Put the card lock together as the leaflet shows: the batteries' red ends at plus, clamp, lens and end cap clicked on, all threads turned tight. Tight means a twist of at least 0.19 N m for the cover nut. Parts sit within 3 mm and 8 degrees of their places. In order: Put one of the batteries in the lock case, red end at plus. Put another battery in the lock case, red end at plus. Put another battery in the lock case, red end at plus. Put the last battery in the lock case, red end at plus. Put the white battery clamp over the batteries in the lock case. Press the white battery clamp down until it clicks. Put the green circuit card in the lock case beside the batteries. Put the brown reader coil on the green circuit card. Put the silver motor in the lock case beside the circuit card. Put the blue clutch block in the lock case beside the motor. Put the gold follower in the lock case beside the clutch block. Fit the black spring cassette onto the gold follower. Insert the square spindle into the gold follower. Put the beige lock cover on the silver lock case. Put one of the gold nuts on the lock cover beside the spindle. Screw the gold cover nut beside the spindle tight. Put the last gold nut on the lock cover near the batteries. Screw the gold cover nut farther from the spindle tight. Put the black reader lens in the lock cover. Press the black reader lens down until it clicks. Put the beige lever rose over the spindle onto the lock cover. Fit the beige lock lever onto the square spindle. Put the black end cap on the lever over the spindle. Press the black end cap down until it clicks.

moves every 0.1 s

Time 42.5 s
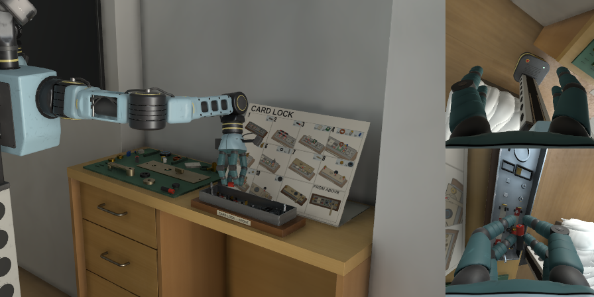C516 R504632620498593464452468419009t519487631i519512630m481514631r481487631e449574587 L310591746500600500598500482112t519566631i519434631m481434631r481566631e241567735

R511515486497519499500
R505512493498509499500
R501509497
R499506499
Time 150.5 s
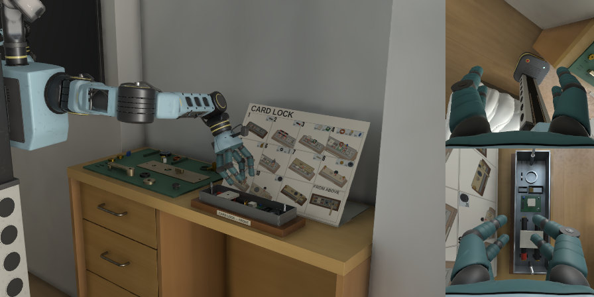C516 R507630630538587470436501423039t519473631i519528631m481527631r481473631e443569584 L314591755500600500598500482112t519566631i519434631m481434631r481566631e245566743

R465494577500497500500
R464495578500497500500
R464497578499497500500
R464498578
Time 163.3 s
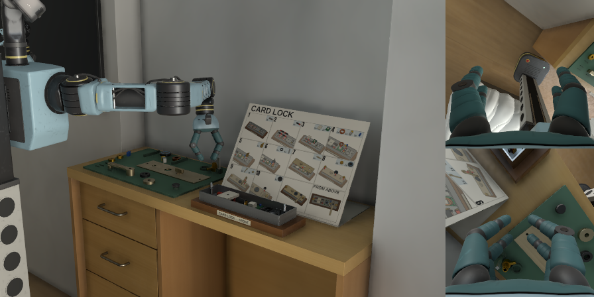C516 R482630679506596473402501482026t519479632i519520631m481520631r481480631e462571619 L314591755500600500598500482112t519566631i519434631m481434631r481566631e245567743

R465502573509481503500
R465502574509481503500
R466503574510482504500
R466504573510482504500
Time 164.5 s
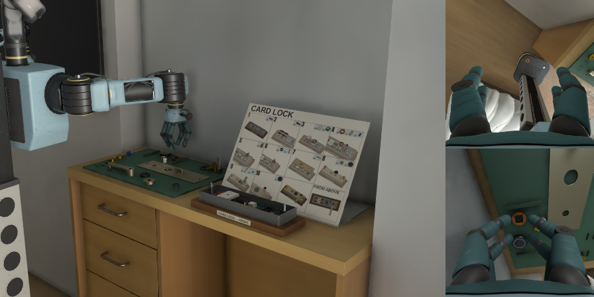C516 R453637742500600498425499434026t519479632i519520631m481520631r481480631e455573666 L314591755500600500598500482112t519566631i519434631m481434631r481566631e245567743

R498507504
R499505501
hold
hold
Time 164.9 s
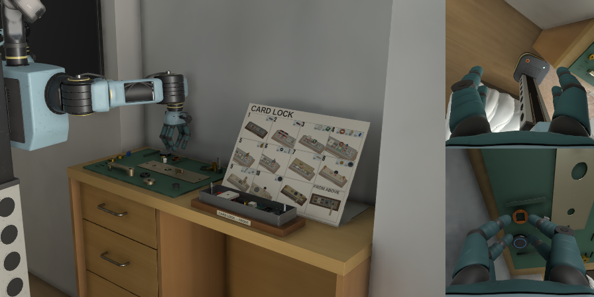C516 R453640743500600499426500433026t519479632i519520631m481520631r481480631e455574667 L314591755500600500598500482112t519566631i519434631m481434631r481566631e245567743

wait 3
R500500498
R501500498
hold
R501500498
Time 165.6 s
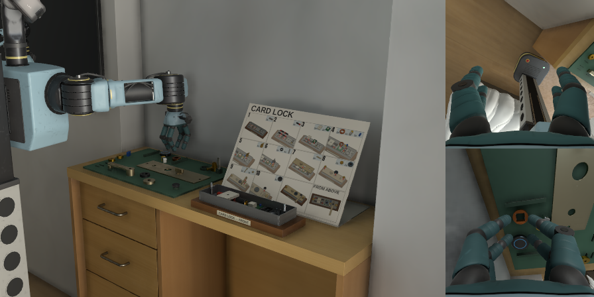C516 R453640743500600500426500433026t519479632i519520631m481520631r481480631e455574667 L314591755500600500598500482112t519566631i519434631m481434631r481566631e245567743

hold
hold
hold
R500508498500497500500t500499500i500502500m500502500r500498500
R499516498501494499500
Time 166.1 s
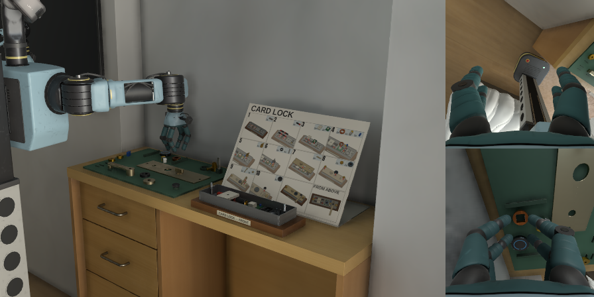C516 R453641743500600500427500432027t519479632i519521631m481521631r481479631e455574667 L314591755500600500598500482112t519566631i519434631m481434631r481566631e245567743

R499521498501493499500
R499520498501494500500
R499516498500496500500
R500512498
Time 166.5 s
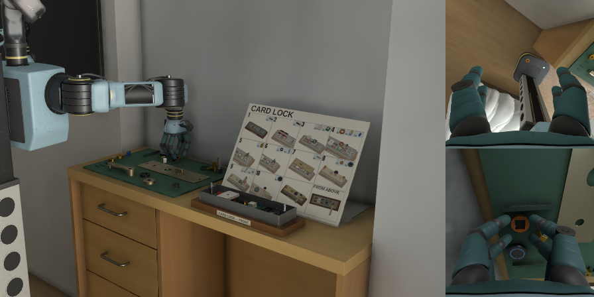C516 R453648742500600500431500427028t519478632i519522631m481522631r481478631e455577667 L314591755500600500598500482112t519566631i519434631m481434631r481566631e245567743

R500508499
R500505499
hold
hold
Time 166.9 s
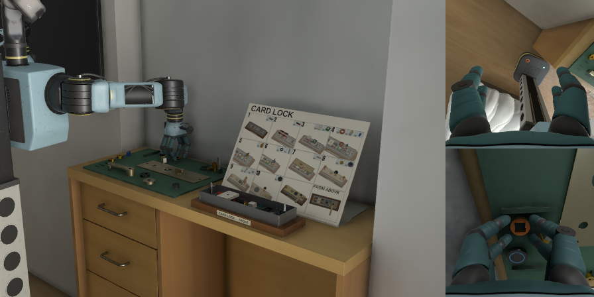C516 R453649742501600500432500427028t519478632i519522631m481522631r481478631e455578667 L314591755500600500598500482112t519566631i519434631m481434631r481566631e245567743

hold
Rt500503499i500496499m500497499r500504499
Rt500508498i500489497m500490497r500511497
Rt500513496i500482494m500482494r500518494
Rt500514495i500480492m500480493r500520492
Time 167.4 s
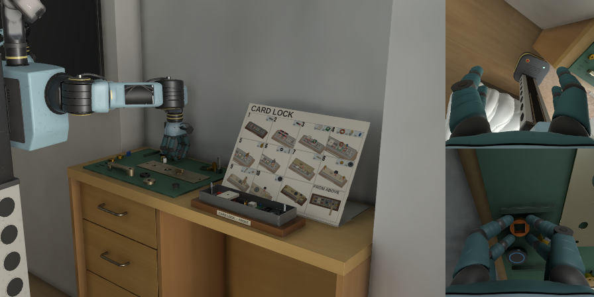C516 R453650742501600500432500427013t519485630i519514629m481515629r481486629e455578667 L314591755500600500598500482112t519566631i519434631m481434631r481566631e245567743

Rt500496501i500505502m500504502r500494502
R498500500t500491503i500512504m500512504r500487504
R497501501t500487504i500514505m500515505r500485505
R496501503t500494502i500511503m500509503r500491503
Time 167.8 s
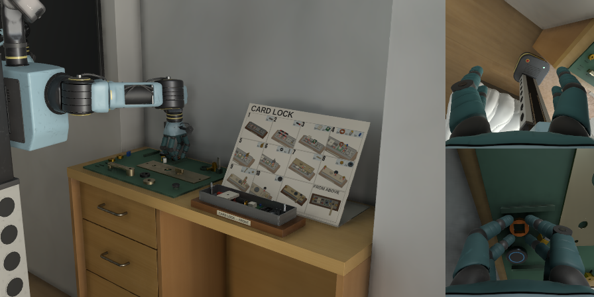C516 R452649743501600500432500427021t519481631i519518631m481518630r481482631e454578668 L314591755500600500598500482112t519566631i519434631m481434631r481566631e245567743

R496500503t500499501i500503501m500502501r500498501
Rt500502500i500499500m500499500r500501500
Rt500500499i500500499m500500499r500500499
hold
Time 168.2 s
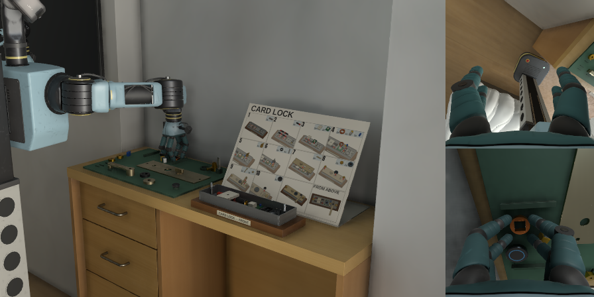C516 R451650744501600500432500427025t519480631i519521632m481520631r481479632e454578669 L314591755500600500598500482112t519566631i519434631m481434631r481566631e245567743

Rm500501500
R499499499
R500499499
R501499498
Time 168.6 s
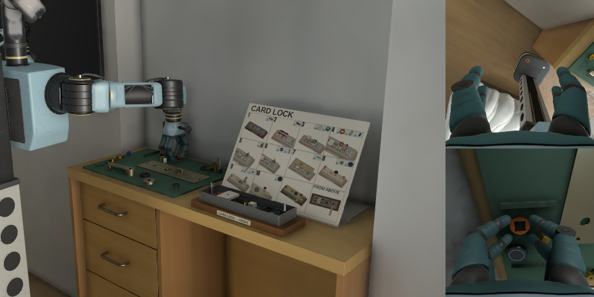C516 R451650744501600500432500427027t519479631i519521631m481521631r481479631e454578669 L314591755500600500598500482112t519566631i519434631m481434631r481566631e245567743

R502499497
hold
hold
R501500498
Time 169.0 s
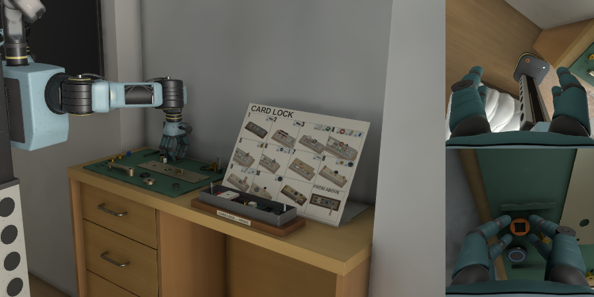C516 R452649743501600500432500427027t519479631i519521631m481521631r481479631e454578668 L314591755500600500598500482112t519566631i519434631m481434631r481566631e245567743

hold
hold
hold
R501499498500497500500
R502500497501495501500
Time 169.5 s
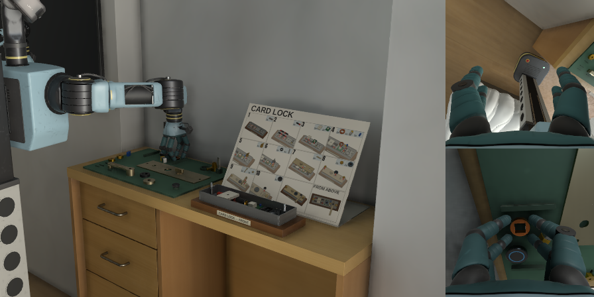C516 R452650743501600500433500426027t519479631i519521631m481521631r481479631e454578668 L314591755500600500598500482112t519566631i519434631m481434631r481566631e245567743

hold
hold
R501500498500499500500
hold
hold
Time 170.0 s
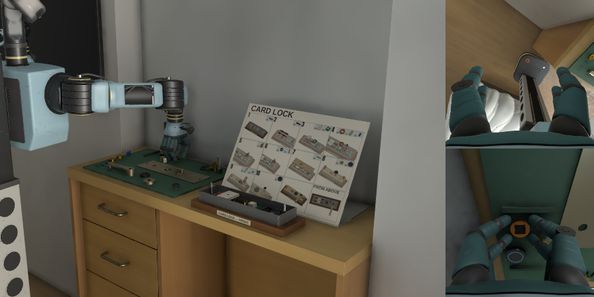C516 R453650743500600500435500424027t519479631i519521631m481521631r481479631e455578667 L314591755500600500598500482112t519566631i519434631m481434631r481566631e245567743

Rt500504500i500496500m500495499r500504500
Rm500495500
Rt500504500i500496500m500495500r500504500
Rt500504500i500496500m500495500r500504500
Rt500504500i500496500m500495500r500504500
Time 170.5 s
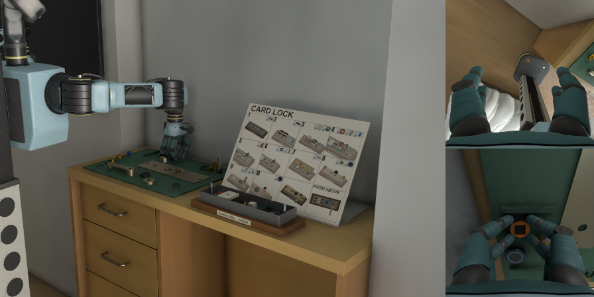C516 R453650742500600500435500424018t519483631i519517631m481517631r481483631e455578667 L314591755500600500598500482112t519566631i519434631m481434631r481566631e245567743

Rt500504500i500496500m500494499r500504500
Rt500504500i500496500m500495500r500504500
Rt500499500i500496500m500494499r500504500
Rt500501500i500499500m500498499r500501500
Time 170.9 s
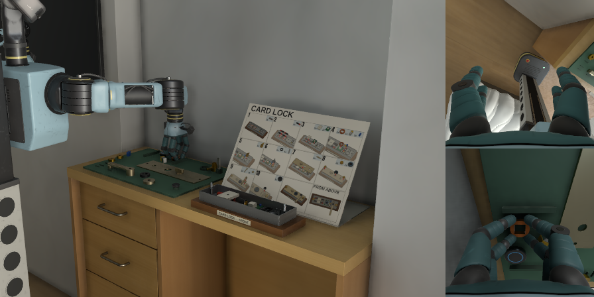C516 R453650742500600500435500424012t519487631i519514631m481514632r481486631e455578667 L314591755500600500598500482112t519566631i519434631m481434631r481566631e245567743

R500500499t500502499i500496499m500495498r500504499
Ri500497498m500496498
Rt500503499r500504498
hold
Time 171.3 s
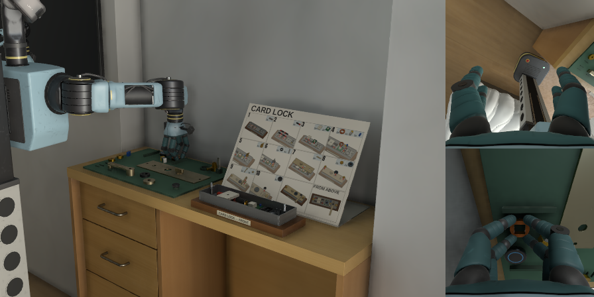C516 R453650743500600500435500424010t519487631i519513630m481513631r481487631e455578667 L314591755500600500598500482112t519566631i519434631m481434631r481566631e245567743

hold
R499497499
R499494499
R500490499
